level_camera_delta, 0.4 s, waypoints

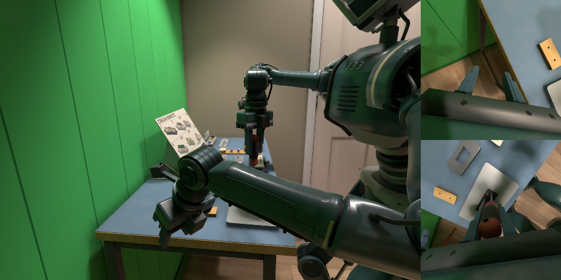R 127 208 671, -3 100 1, 83 2 55, 32. L -90 318 424, -33 87 35, 72 0 69, 48. Base. Camera 381, -1 25 97, 100 4 0

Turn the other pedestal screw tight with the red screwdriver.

R500499500500486500494 L500500500 B500500500
